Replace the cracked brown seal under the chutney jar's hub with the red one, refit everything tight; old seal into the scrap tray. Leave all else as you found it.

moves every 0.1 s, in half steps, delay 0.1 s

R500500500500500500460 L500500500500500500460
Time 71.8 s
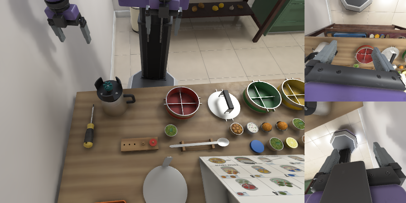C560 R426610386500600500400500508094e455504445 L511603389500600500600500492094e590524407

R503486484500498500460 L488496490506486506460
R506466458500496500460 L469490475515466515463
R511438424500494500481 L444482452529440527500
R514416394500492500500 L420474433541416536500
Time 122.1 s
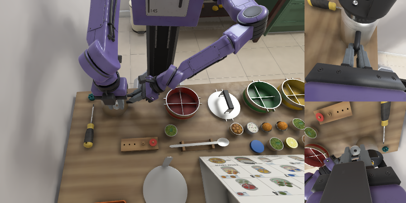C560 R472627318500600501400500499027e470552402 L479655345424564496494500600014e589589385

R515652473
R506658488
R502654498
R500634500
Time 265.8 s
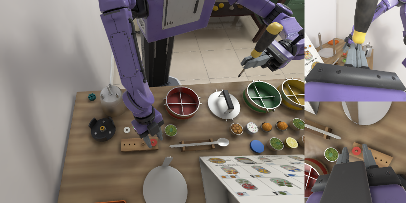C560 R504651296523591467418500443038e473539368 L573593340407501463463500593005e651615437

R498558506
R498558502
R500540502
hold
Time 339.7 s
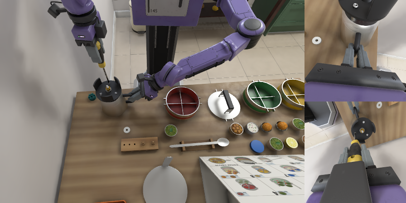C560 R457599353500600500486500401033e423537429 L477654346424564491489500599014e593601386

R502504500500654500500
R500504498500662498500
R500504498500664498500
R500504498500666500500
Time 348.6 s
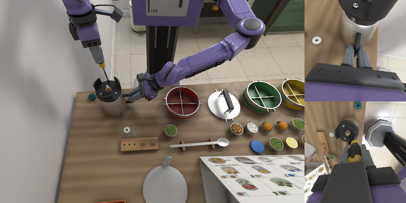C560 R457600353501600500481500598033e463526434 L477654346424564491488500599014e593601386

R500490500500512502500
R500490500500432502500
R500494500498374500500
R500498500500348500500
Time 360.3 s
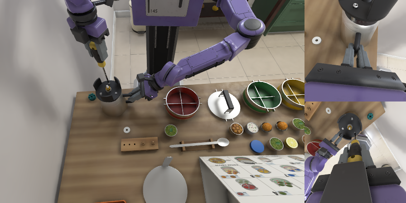C560 R457599353500600500405500533033e450526435 L477654346424564491489500599014e593601386

R498498502500338500500e406528489
R498498500500338500500
R498498498500338500500
R498500498500338500500
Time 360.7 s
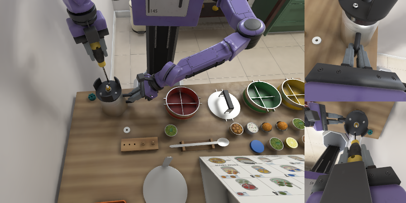C560 R457599353500600500416500446033e436530433 L477654346424564491489500599014e593601386

R498500498500344500500
R500506498500368500500
R500510498500408500500e455534484
R500512500500482500500
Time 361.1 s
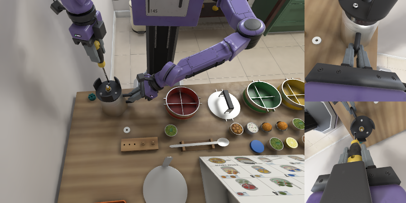C560 R456599353500600500482500402033e424536430 L477654346424564491489500599014e593601386

R502508502500552498500
R502504502500602500500
R502504502500624500500
R502504500500632500500
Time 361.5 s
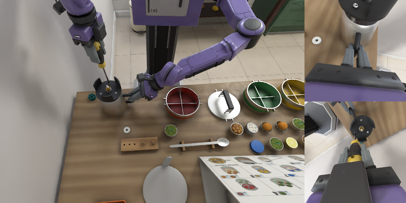C560 R456600353500600500461500408033e424536430 L477654346424564491489500599014e593601386

R502504500500636500500e564466514
R502504498500638500500
R500504498500630498500
R500504498500596498500
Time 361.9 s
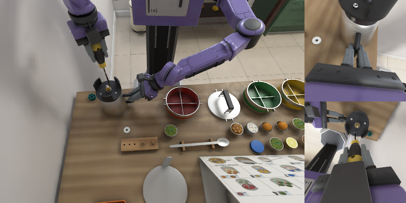C560 R457600353500600500410500456033e434530432 L477654346424564491489500599014e593601386

R500504498500558500500
hold
hold
hold
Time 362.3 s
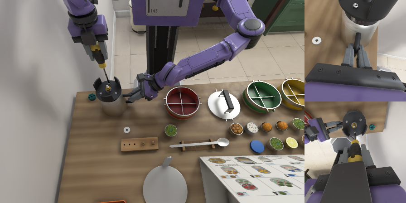C560 R457600353500600501401500486033e440528433 L477654346424564491489500599014e593601386

hold
R498502498498494500500
R498500498498482500500
R500490498498482500500
R498480498498482500500
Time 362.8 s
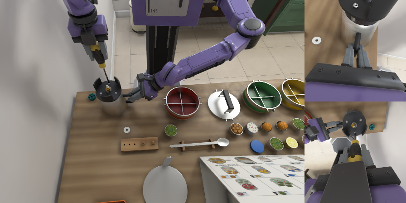C560 R457600353500600501401500484033e440528433 L477654346424564491489500599014e593601386

R490472496498462500500
R480472489498432500500
R469480477500406500500
R461490463500396500500
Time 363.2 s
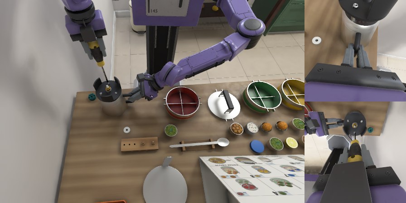C560 R456597352500600500406500465033e437529433 L477654346424564491489500599014e593601386

R464496447500392500500
R474500441500392500500e460552441
R488504444500392500500
R498508454498392500500
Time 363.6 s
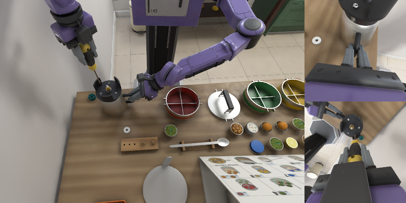C560 R450595345500600500442500419033e429535426 L477654346424564491489500599014e593601386

R501510472498392500500
R503510486498398500500
R500508498498426500500
R502504500500458500500
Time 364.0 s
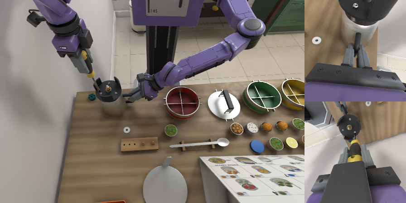C560 R450597339500600500497500400033e425542419 L477654346424564491489500599014e593601386

hold
hold
hold
hold
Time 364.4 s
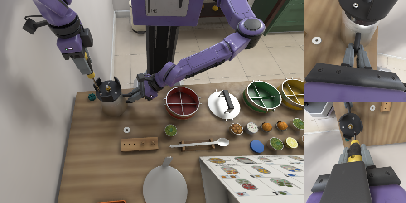C560 R450598339500600500516500401033e424544419 L477654346424564491489500599014e593601386

R500502500
R500504500
R500508500
R500510500500508500500
R500508502500550500500
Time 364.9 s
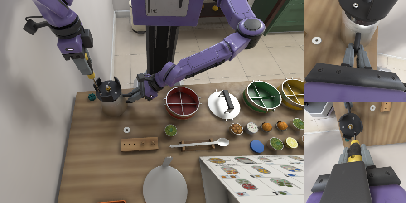C560 R450598339500600500516500401033e424544419 L477654346424564491489500599014e593601386

R500506502500598500500e522478511
R502502502500636500500
R502504502500654500500
R502504502500660500500
